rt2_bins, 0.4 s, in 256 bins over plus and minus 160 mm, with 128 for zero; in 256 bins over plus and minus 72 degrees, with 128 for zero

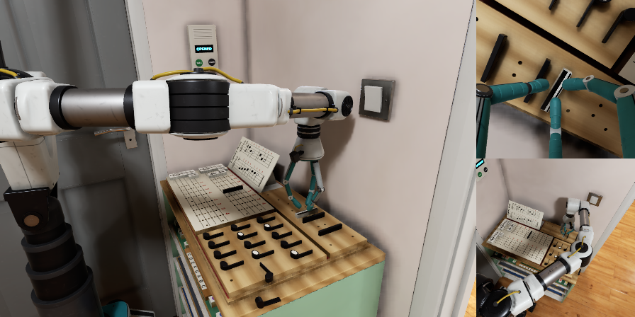R 701 -239 842, -1 0 -100, -4 100 0, 20, tips 0 -16 199, 14 8 200, -14 8 199. Base. Camera 280 -841 1249, 33 88 -34, 93 -37 -5

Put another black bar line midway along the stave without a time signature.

0 133 119 125 128 128 129 226 128 128 128 128 128 128 128 128 128 128 128 128
